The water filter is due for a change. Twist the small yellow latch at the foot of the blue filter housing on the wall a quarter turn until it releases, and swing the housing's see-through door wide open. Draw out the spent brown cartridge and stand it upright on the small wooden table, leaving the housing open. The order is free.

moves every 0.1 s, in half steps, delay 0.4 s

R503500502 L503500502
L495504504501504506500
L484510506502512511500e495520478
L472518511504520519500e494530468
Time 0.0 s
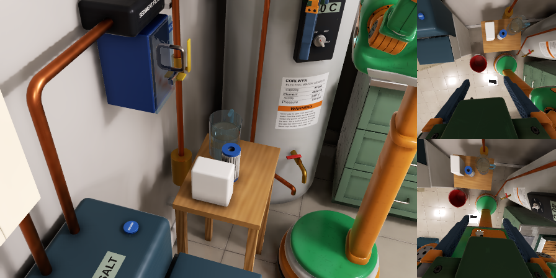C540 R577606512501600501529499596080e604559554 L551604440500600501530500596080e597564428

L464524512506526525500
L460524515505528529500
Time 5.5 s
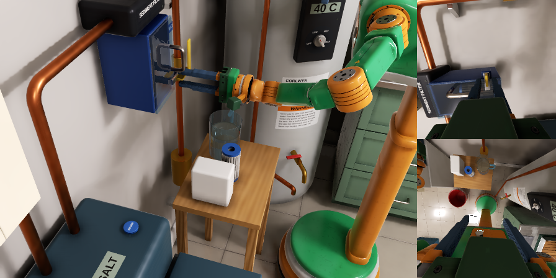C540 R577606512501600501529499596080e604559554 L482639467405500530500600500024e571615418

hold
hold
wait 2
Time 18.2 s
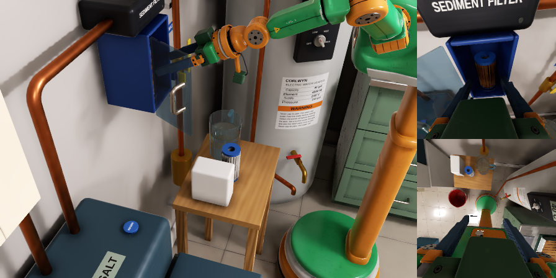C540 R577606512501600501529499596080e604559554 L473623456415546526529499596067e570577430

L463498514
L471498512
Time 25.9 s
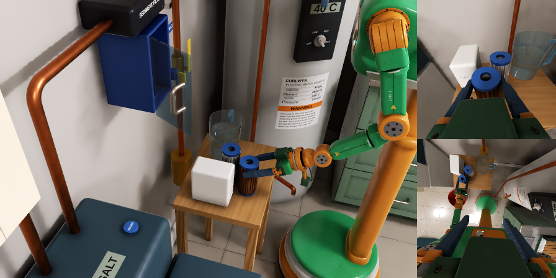C540 R577608512501600501529499596080e604562554 L530724473415546526529500596060e618661450

R502500501 L502500501
hold
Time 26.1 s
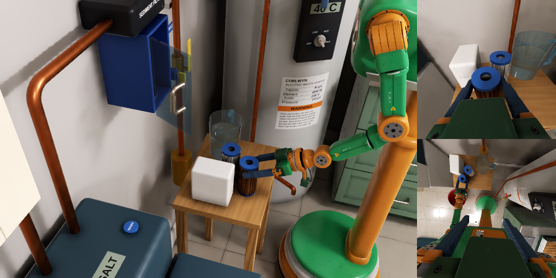C540 R577609512501600501529499596080e604562554 L530724473415545526529499596060e618662450

L503500502500500500521
L504498500
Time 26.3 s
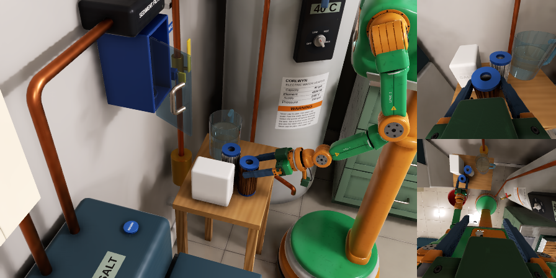C540 R577608512501600501529499596080e604562554 L530724473415546526529500596060e618661450

L506498499
L511498498
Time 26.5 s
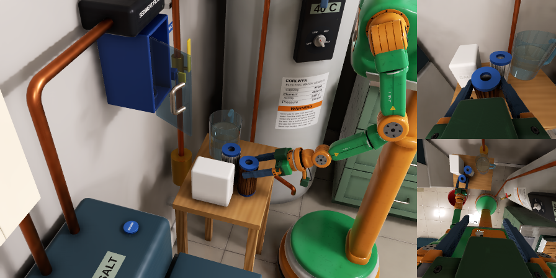C540 R577608512501600501529499596080e604562554 L530724473415545526529500596060e618661450

L518496495
L531490492
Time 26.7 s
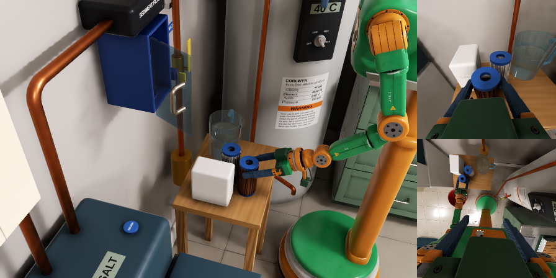C540 R577608512501600501529499596080e604562554 L530724474415546526529500596080e618661450

L545484488
L557472484
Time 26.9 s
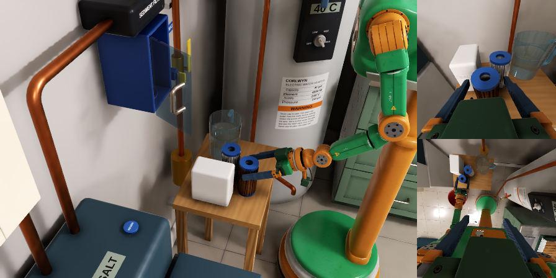C540 R577608512501600501529499596080e604562554 L531724473415546526529500596080e619661450

L561462482
L557452484
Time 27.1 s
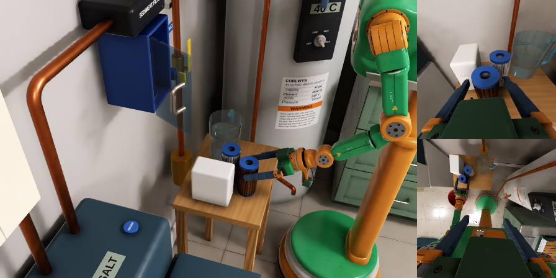C540 R577608512501600501529499596080e604562554 L532723473415546526529500596080e619661450

L549446486
L535450489
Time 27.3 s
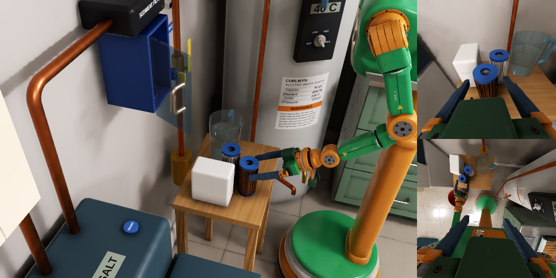C540 R577608512501600501529499596080e604562554 L538721471415546526529500596080e627657448

L522462495
L511478498
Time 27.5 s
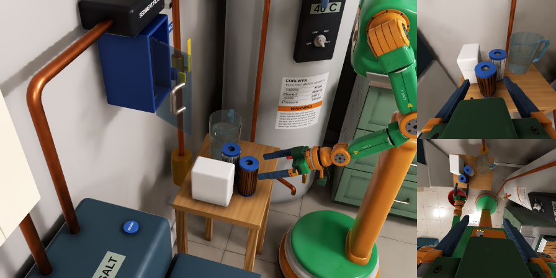C540 R577608512501600501529499596080e604562554 L543718470415546526529500596080e630655447

L503490499
hold
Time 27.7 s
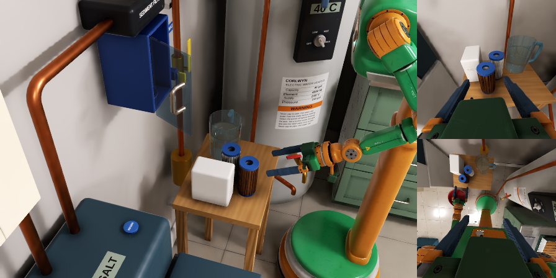C540 R577608512501600501529499596080e604562554 L549711468415546526529500596080e638648444

hold
hold
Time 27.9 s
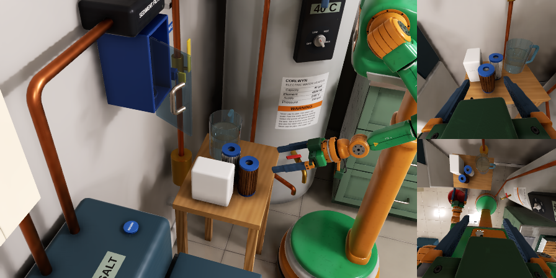C540 R577608512501600501529499596080e604562554 L551708467415546526529500596080e639647443

hold
hold
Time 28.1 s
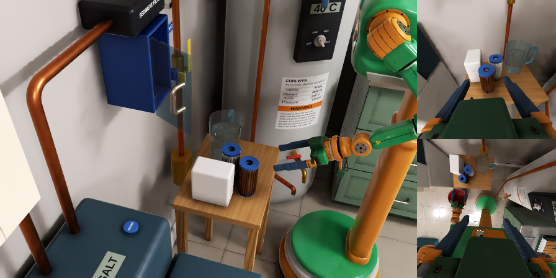C540 R577608512501600501529499596080e604562554 L551707467415546526529500596080e640646443

hold
hold
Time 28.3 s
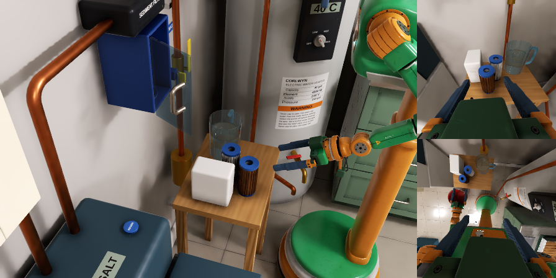C540 R577608512501600501529499596080e604562554 L551707467415546526529500596080e640646443

hold
hold
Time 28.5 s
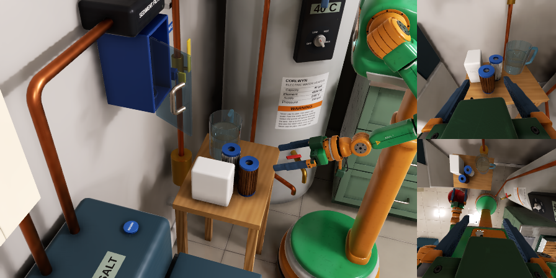C540 R577608512501600501529499596080e604562554 L551707467415546526529500596080e640646443

L502500501
hold
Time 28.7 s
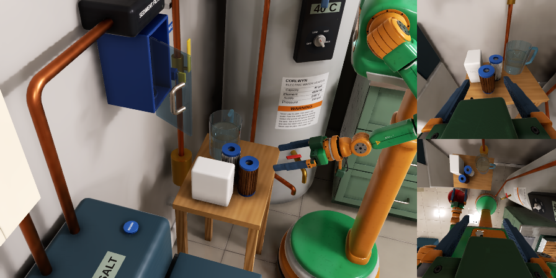C540 R577608512501600501529499596080e604562554 L551707467415546526529500596080e640646443

hold
hold
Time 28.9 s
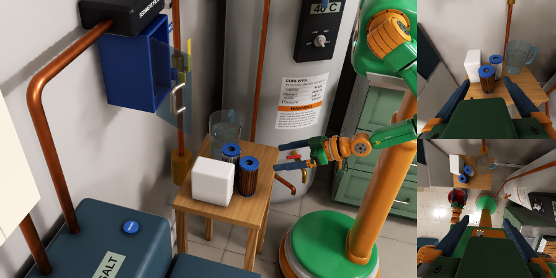C540 R577608512501600501529499596080e604562554 L551707467415546526529499596080e640646443

done
